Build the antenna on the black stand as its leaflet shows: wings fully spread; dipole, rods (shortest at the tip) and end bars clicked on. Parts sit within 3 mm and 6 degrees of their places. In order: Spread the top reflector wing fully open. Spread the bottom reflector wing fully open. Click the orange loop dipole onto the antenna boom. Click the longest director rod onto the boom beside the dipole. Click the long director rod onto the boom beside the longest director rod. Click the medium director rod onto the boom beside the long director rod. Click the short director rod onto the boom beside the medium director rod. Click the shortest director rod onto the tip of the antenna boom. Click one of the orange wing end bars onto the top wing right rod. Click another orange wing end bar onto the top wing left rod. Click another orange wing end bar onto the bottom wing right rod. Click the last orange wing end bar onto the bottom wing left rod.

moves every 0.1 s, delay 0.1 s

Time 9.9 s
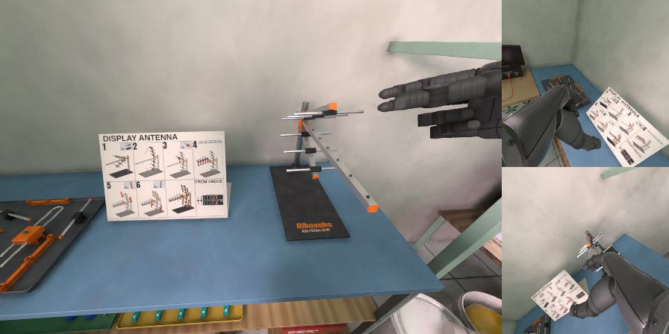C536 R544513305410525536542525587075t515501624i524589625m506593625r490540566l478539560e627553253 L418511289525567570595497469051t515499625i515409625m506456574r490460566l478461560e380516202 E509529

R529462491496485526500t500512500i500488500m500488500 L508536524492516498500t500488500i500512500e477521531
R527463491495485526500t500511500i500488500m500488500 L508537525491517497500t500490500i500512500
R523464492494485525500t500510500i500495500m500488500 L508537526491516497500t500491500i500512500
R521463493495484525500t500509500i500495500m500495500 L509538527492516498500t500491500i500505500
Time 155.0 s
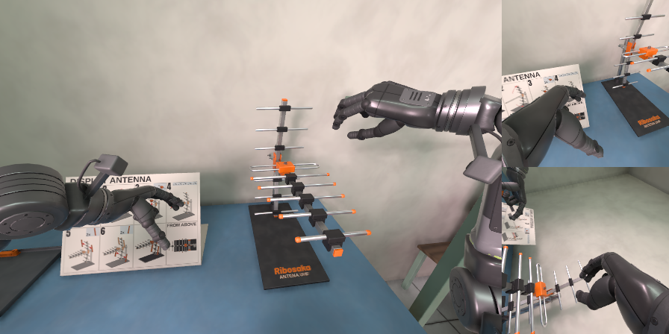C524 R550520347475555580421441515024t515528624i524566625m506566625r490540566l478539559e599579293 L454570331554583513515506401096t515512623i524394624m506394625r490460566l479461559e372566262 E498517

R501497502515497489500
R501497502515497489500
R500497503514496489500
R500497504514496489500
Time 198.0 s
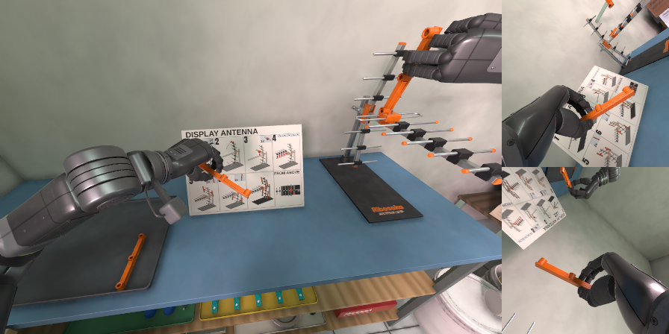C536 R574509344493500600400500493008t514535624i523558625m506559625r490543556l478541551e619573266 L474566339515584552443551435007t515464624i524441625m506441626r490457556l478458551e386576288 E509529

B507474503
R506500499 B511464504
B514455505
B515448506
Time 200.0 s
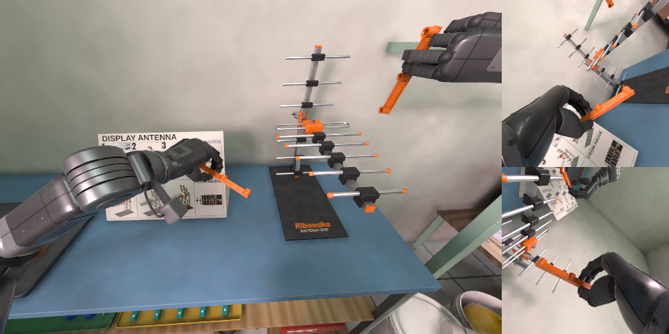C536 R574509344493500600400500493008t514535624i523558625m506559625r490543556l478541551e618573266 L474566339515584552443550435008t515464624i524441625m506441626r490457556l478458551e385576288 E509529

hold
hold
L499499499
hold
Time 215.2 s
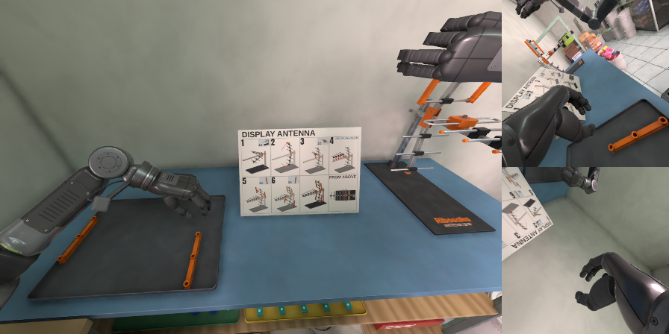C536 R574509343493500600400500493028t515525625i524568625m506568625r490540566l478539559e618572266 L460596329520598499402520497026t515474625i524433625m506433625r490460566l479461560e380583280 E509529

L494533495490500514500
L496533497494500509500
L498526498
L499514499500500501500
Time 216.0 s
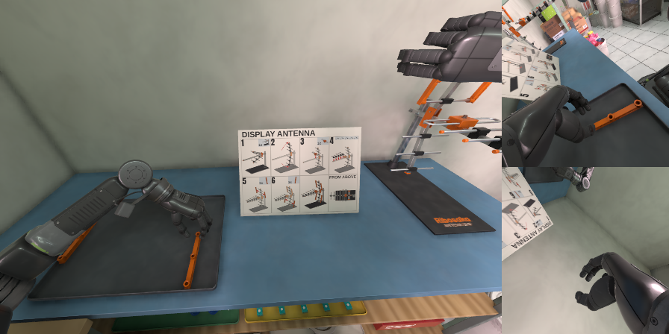C536 R574509343493500600400500493028t515525625i524568625m506568625r490540566l478539559e618572265 L457612328503599487400503495026t515474625i524433625m506433625r490460566l479461559e382586280 E509529

L497510500500501500500
L496520500499501501500
L497522500
L499518500t500496500i500503500m500503500
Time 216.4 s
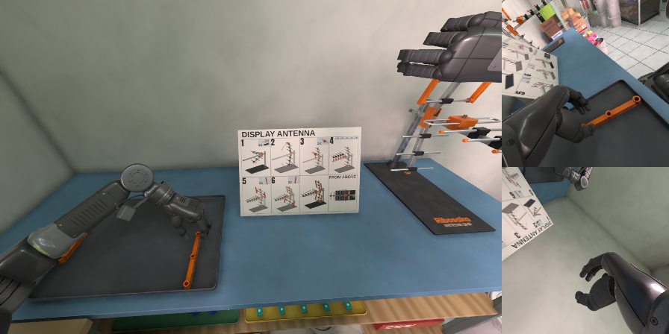C536 R574509343493500600400500493028t515525625i524568625m506568625r490540566l478539559e618572265 L456618328503599486400502496026t515474625i524433625m506433625r490460566l479461560e382588279 E509529

L500513499t500494500i500505500m500505500
L500510499i500505500m500505500
L500505499t499495500i500505500m500505500
Lt499495500i500505500m500505500
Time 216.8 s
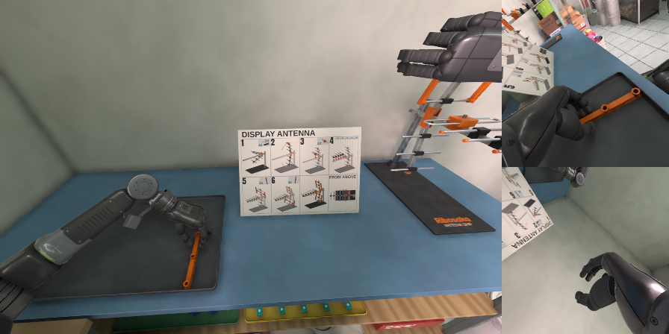C536 R574509343493500600400500493028t515525625i524568625m506568625r490540566l478539559e618572265 L456623328503599486400502496016t516469625i524437625m506437625r490460566l479461559e383590278 E509529

Lt500495500i500505500m500505500
Lt500497499i500501499m500502499
Lt501491497i499504498m500504498r500500499l500500499
R497499498 L499498499t502485494i498507497m500506496r500500497l501500497
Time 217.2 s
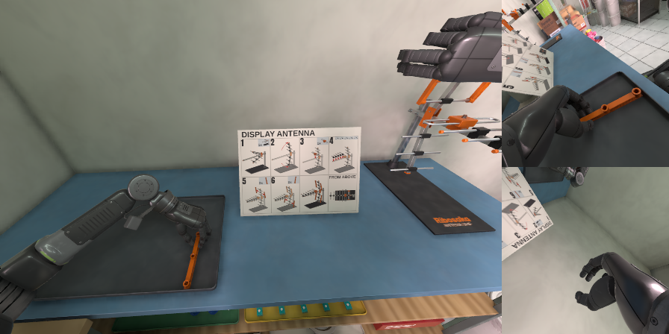C536 R574509343493500600400500493028t515525625i524568625m506568625r490540566l478539559e618572266 L456624328503599486400502496009t515465625i524441626m506440626r490460566l479461559e382590278 E509529

R487500496498500503500 L499486499t502484494i498508498m500508497
R475501494496499506500 L500471499i498509497r500500497l501499497e498488506
R463502491494499509500 L500457500499498498500r500500497
R455503490492499511500 L500449501497495496500t501490497i499506498m499505498r500500497l500500498
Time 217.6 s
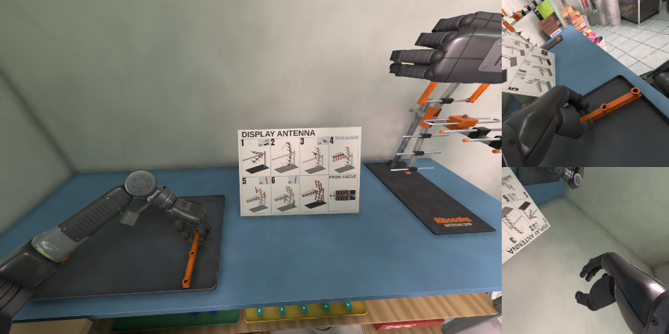C536 R566510342492504600401493492028t515525625i524568625m506568625r490540566l478539559e616573268 L456615328503599486400502496007t515463624i523441625m507441625r490460562l479460556e382586280 E509529

R451504489492498512500 L500449503495490494500r500500497l500500498
R452504489492498512500 L500452504494487492500l500500498
R452505490492498512500 L500454505493486491500r500499498l500499498
R452504489492498512500 L500455505493486491500l500499498
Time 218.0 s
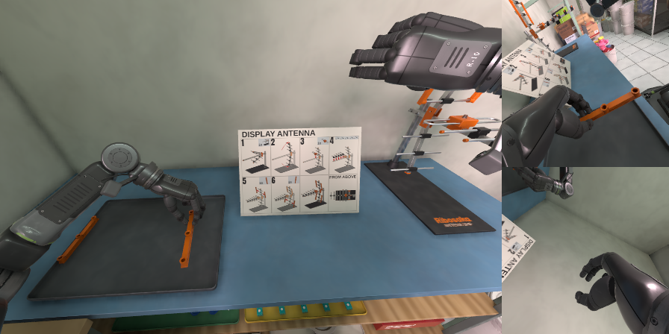C536 R548512338489514598403477492028t515525625i524568625m506568625r490540566l478539559e612573273 L456596329513597481402510483007t515464624i523441625m506441625r491460559l479460554e381582282 E509529

R452504489492499512500 L501457505493486490500r499499498
R452505490491499512500e468504524 L501457504493485490500l500499499
R452506492491498512500 L501457504492485491500
R456506496493498511500 L501459504493486491500t500490497r500498499l500499499
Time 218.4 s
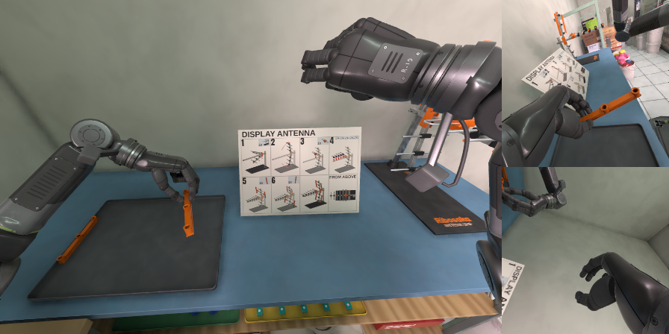C536 R526515334484524596409459495028t515525625i524568625m506568625r490540566l478539559e600574282 L457577331532591475411520460007t515464624i523441625m506441625r490459557l478459552e380577282 E509529

R469506505496499508500 L504461504493486491500e497489500
R484506512498500504500 L507464504492486491500
R495503509 L510468504492486492500
R500500502 L511472504493486492500
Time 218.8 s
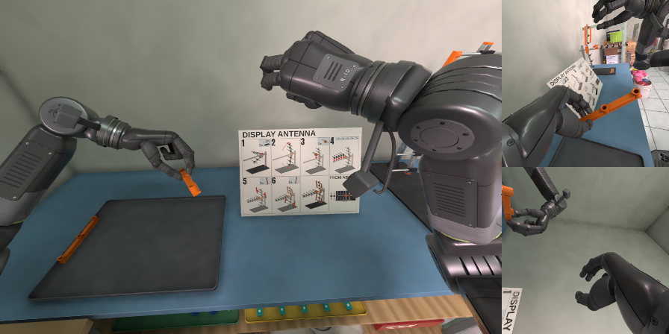C536 R512518337479529594415448497028t515525625i524568625m506568625r490540566l478539559e590577288 L459560334549583474425525439007t514464624i523441625m506441625r490457556l478458551e380573283 E509529

L512474503492485492500
L513477503492485492500
L515480503492486492500
L517482503491486492500
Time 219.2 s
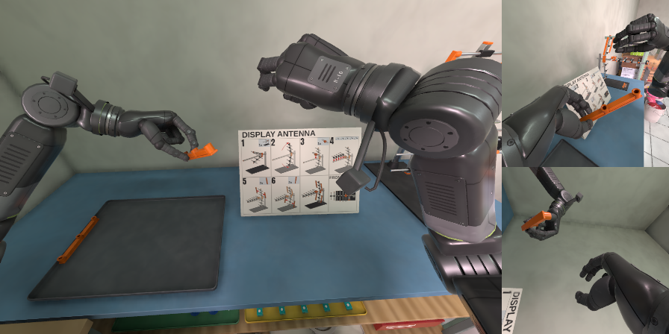C536 R511518338479529594415448497028t515525625i524568625m506568625r490540566l478539559e589577288 L465548336566572477446524420007t514464624i523441625m506441625r490457556l478458551e380570284 E509529

L519484503491486492500
L520486503491485493500
L520488503491485493500
L521489503491486492500
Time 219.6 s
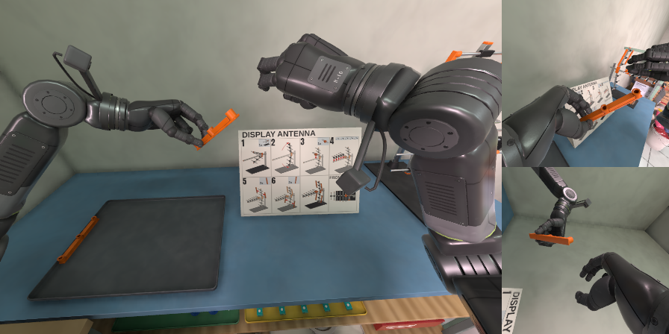C536 R511518338479529594415448497028t515525625i524568625m506568625r490540566l478539559e589577288 L473542338576562482464518408007t514464624i523441625m506441625r490457556l478458551e381568286 E509529

L522491503491486492500
L523493503490486493500
L525494503490485493500
L526494502491486493500
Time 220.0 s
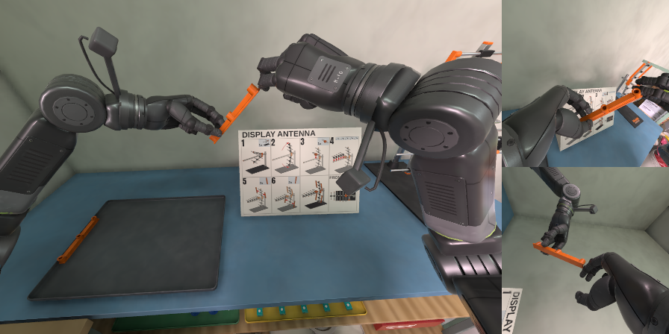C536 R512518338479528594415448497028t515525625i523567625m506568625r490540566l478539559e589577288 L483538341586550493489505401007t512464624i523442625m506441625r490457556l478458551e386565291 E509529

R500501499 L527494502491486493500t505488496m500506497
L526496503490486493500t505489497i500504499
L522496501492489494500t506488496m500508497e519493516
L516498501494492496500t504490497m500506498e513494511
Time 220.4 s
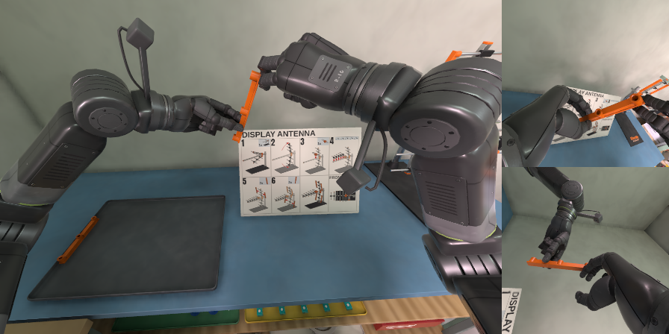C536 R511518338479529593415448497028t515525625i524568625m506568625r490540566l478539559e589577288 L494536343591541505509491401007t514464624i524442625m506440625r490457556l478458551e394563299 E509529

L508499500497495498500i499505498
hold
hold
hold
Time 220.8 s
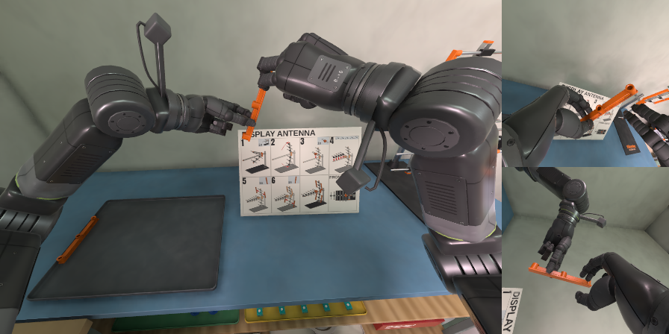C536 R511518337479529594415448497028t515525625i524568625m506568625r490540566l478539559e589577288 L497536343592538509515487402007t515464624i524441625m506441625r490457556l478458551e395562300 E509529

L501499499
hold
R502499499 L502498498
L502498498
R502499499
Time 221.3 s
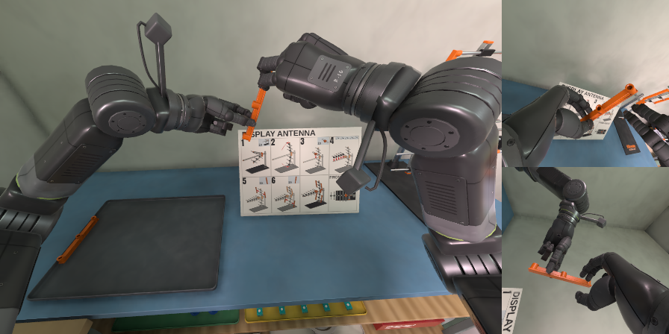C536 R511518337479529594415448497028t515525625i524568625m506568625r490540566l478539559e589577288 L497535343592539509515487402007t515464624i524441625m506441625r490457556l478458551e396562300 E509529

L501499499
hold
hold
R494500501500500494500
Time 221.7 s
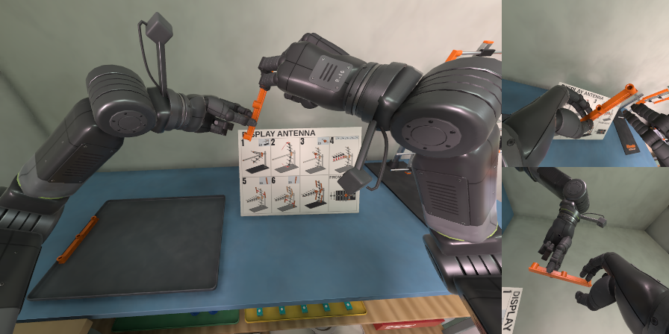C536 R512518338479529594415448497028t515525625i524568625m506568625r490540566l478539559e589577288 L498535343592539509515487402007t515464624i524441625m506441625r490457556l478458551e396562301 E509529

R488501505501500487500
R485501507502500485500
R487502508502500488500t500503500i500498501m500498501
R492503510501500493500t500506500i500496501m500496501
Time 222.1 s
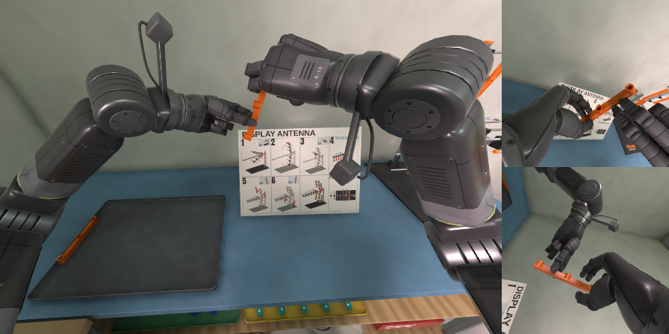C536 R507519341484530594407464496028t515525625i524568625m506568625r490540566l478539559e588570290 L498535343592539509515487402007t515464624i524441625m506441625r490457556l478458551e396562301 E509529

R497503511i500495500m500495500
R500501507t500505500i500493500m500494500
Rt500505500i500493500m500494500
R501499498500500500500t500505500i500494500m500494500
